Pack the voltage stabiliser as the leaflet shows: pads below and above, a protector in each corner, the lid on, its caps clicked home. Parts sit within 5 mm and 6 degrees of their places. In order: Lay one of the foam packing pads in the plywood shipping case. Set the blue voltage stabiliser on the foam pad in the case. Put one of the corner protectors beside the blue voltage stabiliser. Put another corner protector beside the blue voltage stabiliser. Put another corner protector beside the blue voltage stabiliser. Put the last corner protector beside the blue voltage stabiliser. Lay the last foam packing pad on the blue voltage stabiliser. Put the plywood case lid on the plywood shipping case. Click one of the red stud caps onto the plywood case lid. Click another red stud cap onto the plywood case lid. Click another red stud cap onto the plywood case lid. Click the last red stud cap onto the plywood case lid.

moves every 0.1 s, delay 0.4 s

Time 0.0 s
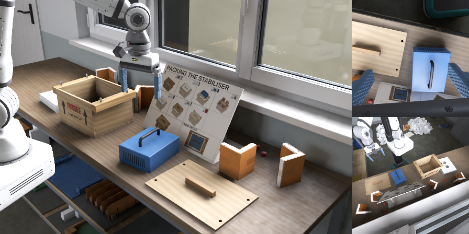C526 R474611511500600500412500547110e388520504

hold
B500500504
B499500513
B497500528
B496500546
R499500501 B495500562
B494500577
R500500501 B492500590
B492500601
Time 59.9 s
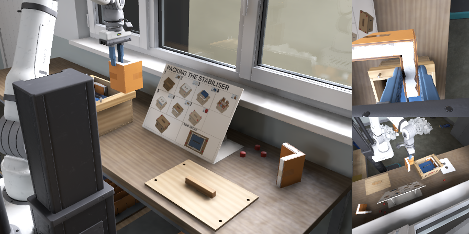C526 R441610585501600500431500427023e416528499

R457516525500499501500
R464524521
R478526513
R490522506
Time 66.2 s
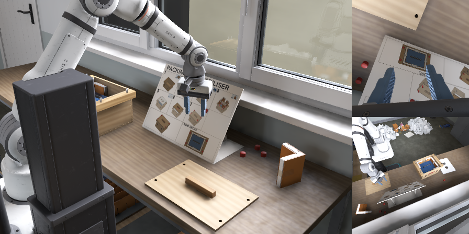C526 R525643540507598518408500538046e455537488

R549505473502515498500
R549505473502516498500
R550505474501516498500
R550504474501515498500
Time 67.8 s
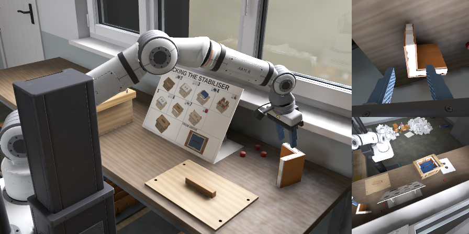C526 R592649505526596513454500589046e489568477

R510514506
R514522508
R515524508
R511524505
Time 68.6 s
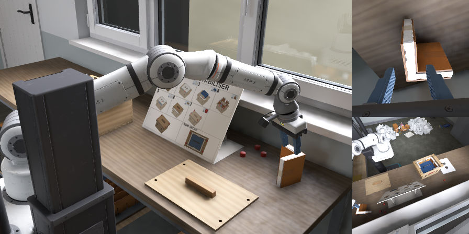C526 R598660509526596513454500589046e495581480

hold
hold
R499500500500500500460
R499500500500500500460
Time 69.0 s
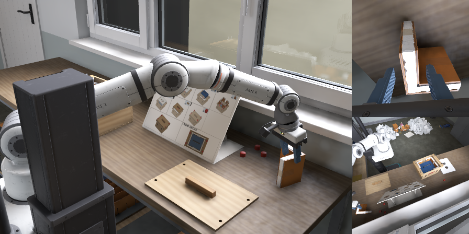C526 R598667509526596513454500589046e496585480

R500500500500500500460
R500499500500500500460
R500500500500500500465
hold
hold
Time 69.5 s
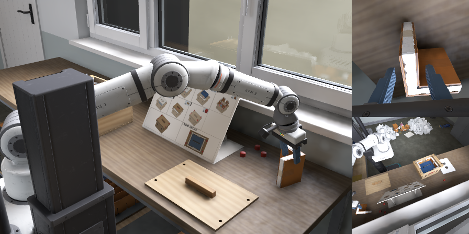C526 R598667509527595513454500589035e496585480

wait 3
R500489501
R498476502
R493461505
R487454508500499500500
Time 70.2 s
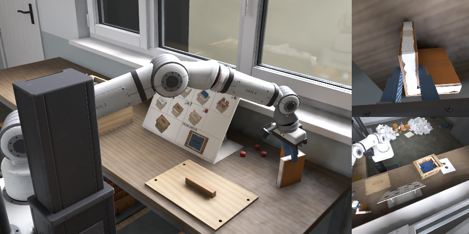C526 R598667509526596513454500589023e496585480

R484449511500498500500
R483448512500497500500
R483448512500497500500
R483448512
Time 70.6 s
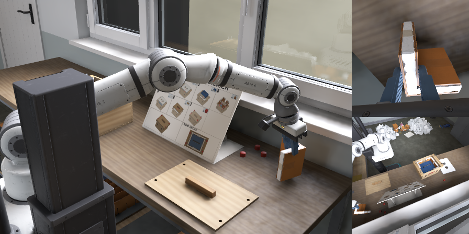C526 R597655510527595513454500589023e492576480

R482449512500498501500
R481449513500497501500
R477453516500497500500
R472457520500497500500
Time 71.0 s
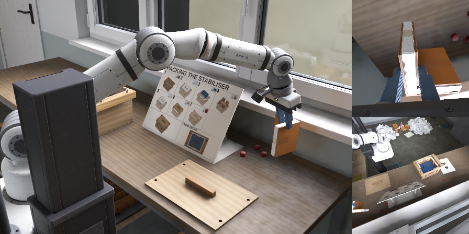C526 R589633515527595514451501587023e485563481

R465465525499497500500
R461473527500497500500
R457483530
R455491531500498501500
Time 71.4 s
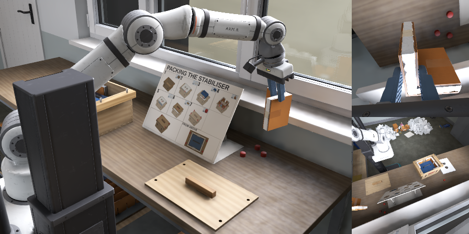C526 R580612521526595515448501585023e476552483

R454497532500497501500
R454499532500497501500
R454499532500497500500
R454499532
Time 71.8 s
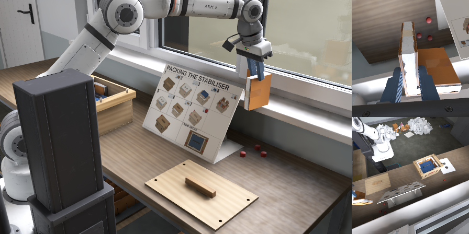C526 R563602533526595516445501583023e462541485

R454500532500498500500
R454500532500497501500
R455500532500497501500
R455500532
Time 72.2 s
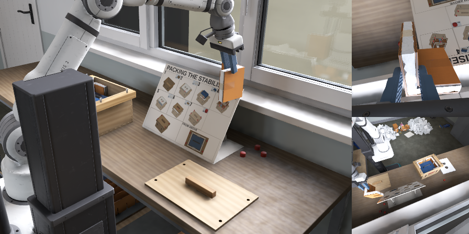C526 R543602546525595517441501581023e449534487

R454500532500498500500
R454499532501497500500
R455499532501497500500
R454500532500497501500
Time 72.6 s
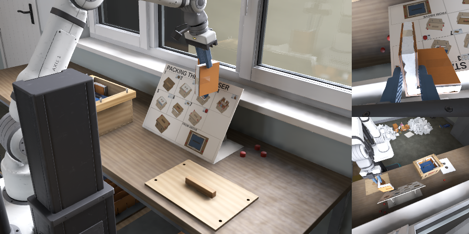C526 R523602559524595517439501579023e440530489

R454500532
R454500532500498500500
R454500532501497500500
R454500532500497501500
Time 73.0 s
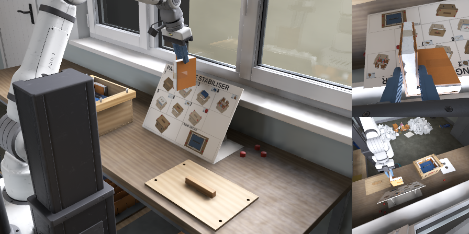C526 R504602573524595519436501577023e432528492

R455500532500498501500
R455500532500498500500
R454499532501497500500
R454499532501497500500
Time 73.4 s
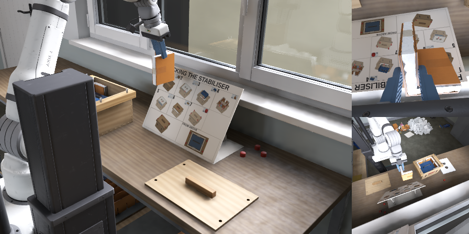C526 R484602586523595520433501574023e425528496

R455501532500497501500
R455504532500497501500
R457511531500497500500
R460520528500497500500
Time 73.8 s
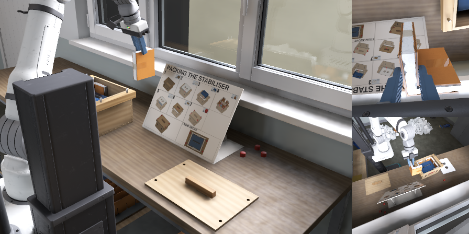C526 R464602600522595521431501572023e420530503

R469532522501497500500
R479539515501497500500
R489535507
R496526503
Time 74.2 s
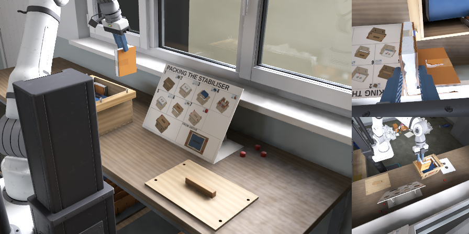C526 R445605613521595521428501569023e414535512

R499513500500499501500
R500504499
hold
hold
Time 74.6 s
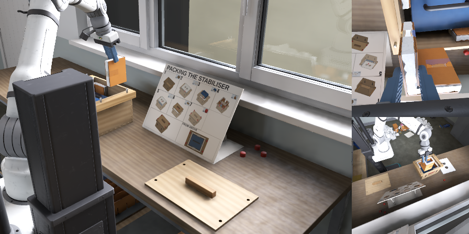C526 R437620618521595522426501567023e413538518

R501510500500500499500
R502520500
R501528501500500499500
R501530501500500498500
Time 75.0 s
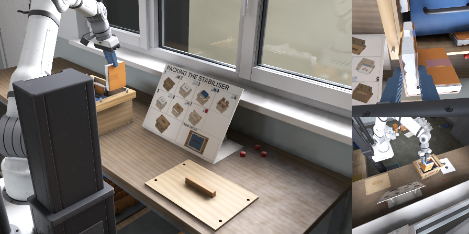C526 R437622618520596522425500566023e413538518

R502526500
R503518500500500499500
R504514499500500499500
R503513500
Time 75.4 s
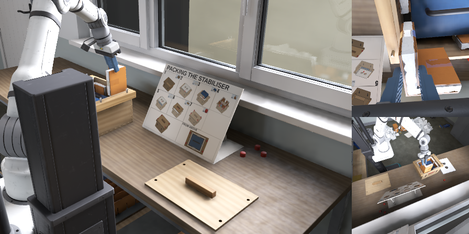C526 R437631618521595522425501566023e413541521

R501513500
R501513500
R501515500
R501517500500501501500
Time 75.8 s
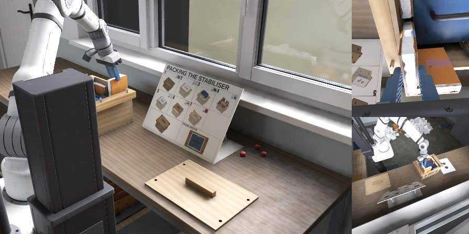C526 R439639619523595522425503566023e414543523

R501518500
R501515500500500501500
R501509500
R500503500
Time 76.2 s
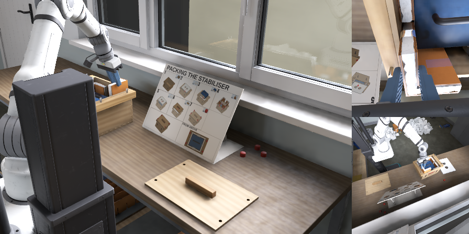C526 R439645619522595522425502566023e414545526

hold
hold
R500500500500500501510
hold
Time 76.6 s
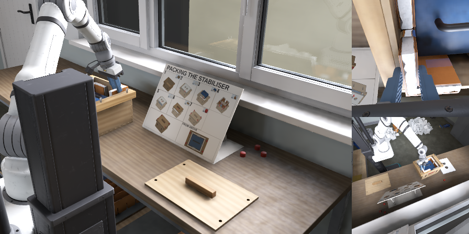C526 R439651619521595522425501566023e415547527

R500499500500500500500
R500499500
hold
hold
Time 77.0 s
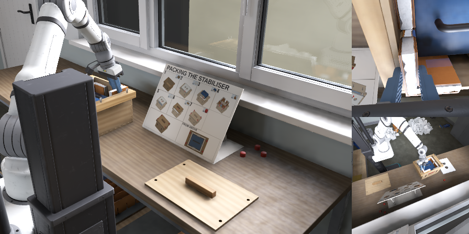C526 R439651619520595522425501566028e415547527

R500489500
R498479501500498500515
R493479505499492501500
R488487508497486502500
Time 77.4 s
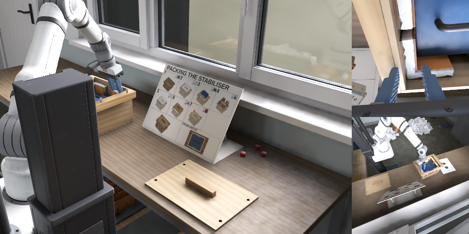C526 R439651619521595522425501566033e415547527

R486493512497482502500
R486496511497481502500
R486497510496481502500
R486498511496482502500
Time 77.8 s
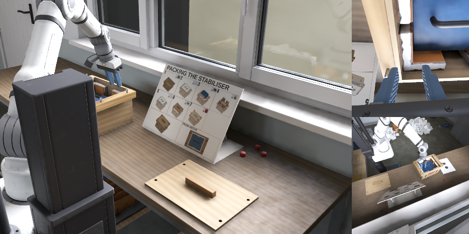C526 R436643620517596522418501558043e414545526

R486498511497482502500
R486498510497481501500
R486498510496481501500
R486498511496482501500
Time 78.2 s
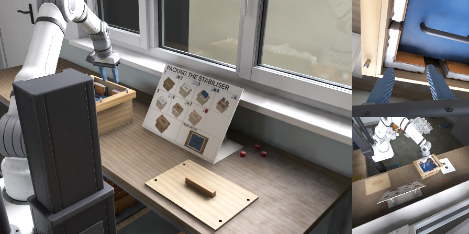C526 R430642625509598520406501533048e414548529

R486498511496482501500
R487497510496482500500
R488498509496482500500
R488499509497483500500
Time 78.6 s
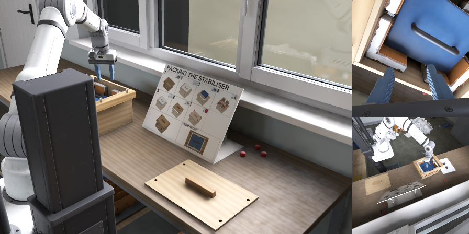C526 R424641629502599516400501506048e413553533

R490498507498487500500
R493498505498491499500
hold
R500501501500499500500
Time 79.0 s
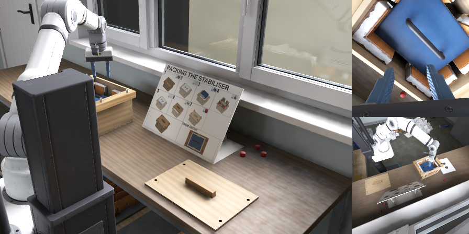C526 R419640634498599511402501479048e412559538

hold
hold
hold
B504500500
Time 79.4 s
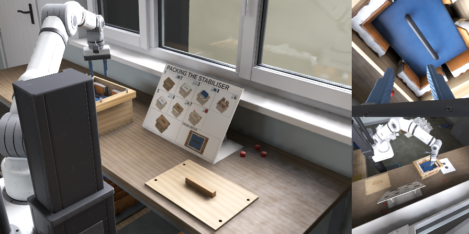C526 R417640635499600509404501471048e411561540

B511500500
B518500499
B525500499
B532500498
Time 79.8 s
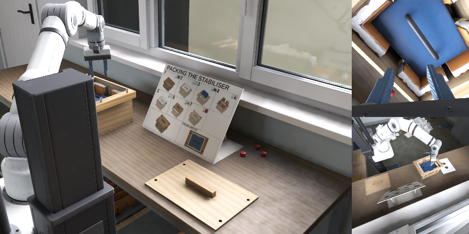C526 R417639635498600509404501472048e410561540

R499500500 B539500498
B543500497
B546500497
B549500496
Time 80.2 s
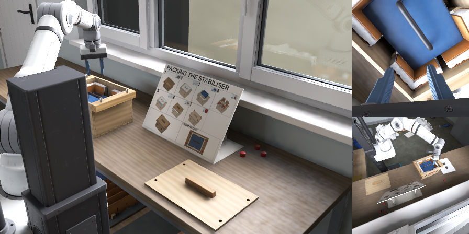C526 R409639642498600509404501472048e403561547

B551499495
B550499495
B548499497
B545499498
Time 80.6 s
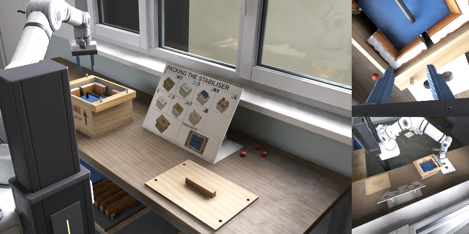C526 R395639656498600509404501472048e389561561

B540499499
B535498500
B529498501
B522498503
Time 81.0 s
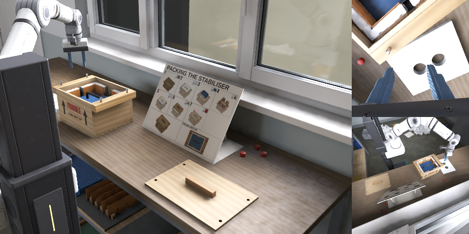C526 R383640670499600509404501473048e376561575

B514498504
hold
hold
hold
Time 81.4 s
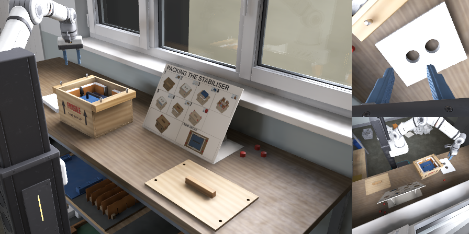C526 R376640679499600509404501474048e368561584

hold
hold
R498508501499497500500 B500500500
R495518503499493500500
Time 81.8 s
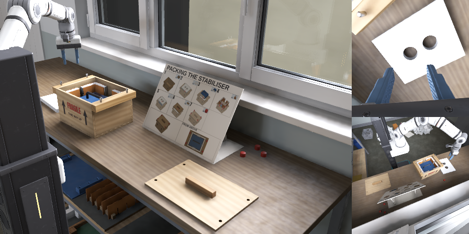C526 R375639680499600509404501474048e367561585

R492529507498490499500
R490536508497487499500
R489542508497484499500
R488544509497484499500
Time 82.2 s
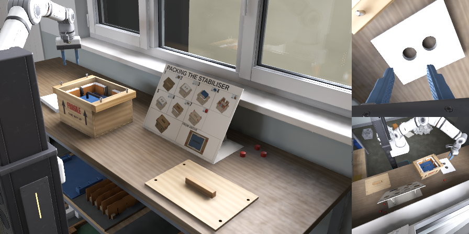C526 R373643681498600508405501469048e366563586

R489541508498485498500
R491537508498486498500
R493528506499489499500
R495520504499493499500
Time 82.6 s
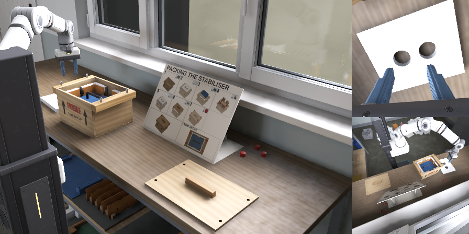C526 R369660684499600503414500449048e364576594

R497509502
R499503500500499500500
hold
hold
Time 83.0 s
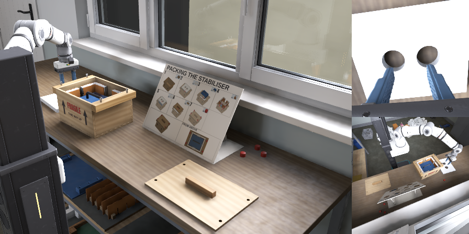C526 R366673687501600501423501436048e362587598

hold
hold
R500508501500500500497
R500516501500499500496
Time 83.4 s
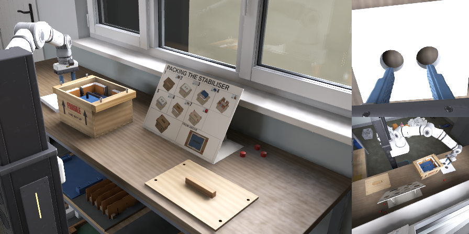C526 R365674687501600501424501435048e362587598

R499523501
R499524501500500500497
R500523501
R500522500500500500497
R500518500
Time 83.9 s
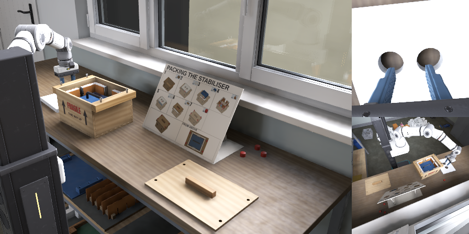C526 R365679687501600500424501435044e362591599

R500515500
R500509500
hold
hold
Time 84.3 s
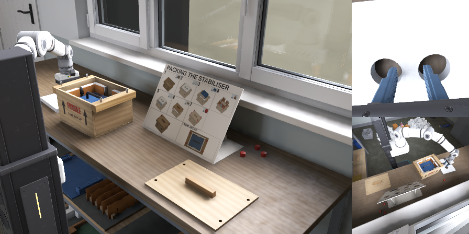C526 R365689688501600500424501435038e362597601

R501499500500500500497
hold
R500499500500500500496
hold
R500500500500500500497
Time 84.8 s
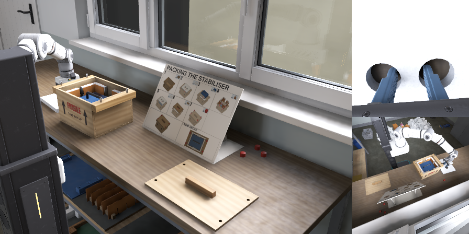C526 R365691688501600500424501435038e362599601

hold
R500500500500500500497
hold
R500499500500500500497
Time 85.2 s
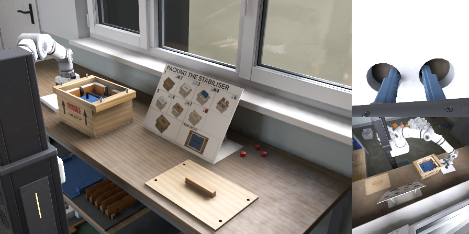C526 R365691688501600500424501435030e362599601

hold
R500500499500500500497
hold
R500500500
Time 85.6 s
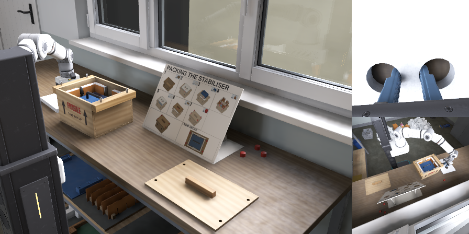C526 R365691688501600500424501435024e362599601

R500500500500500500496
R500500500500500500509
hold
hold
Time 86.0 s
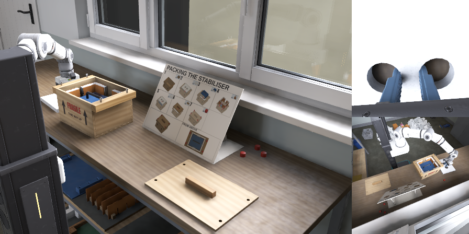C526 R365691688501600500424501435023e362599601

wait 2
R500489500
R499477499500501500500
R495462496500504500500
R491454492500507500500
R488449490499509499500
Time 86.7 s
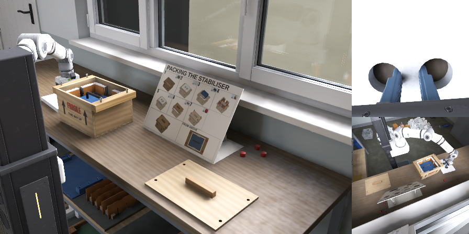C526 R365691688501600500424501435023e362598601

R487448489499510499500
R486448490499510500500
R486448490499510500500
R487448489498511500500
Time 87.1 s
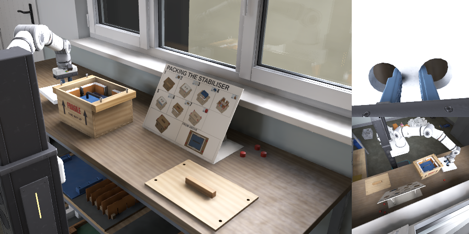C526 R363674685501600501420501440023e360583597

R487448489498511500500
R487448490499510500500
R486448490499510499500
R486448489499510499500
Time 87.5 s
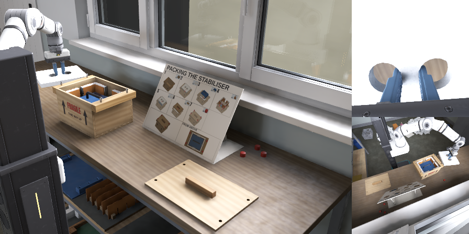C526 R357652681502600499412501453023e357570591

R487448488499510500500
R491449485499511500500
R495451480498512500500
R503457472498513500500
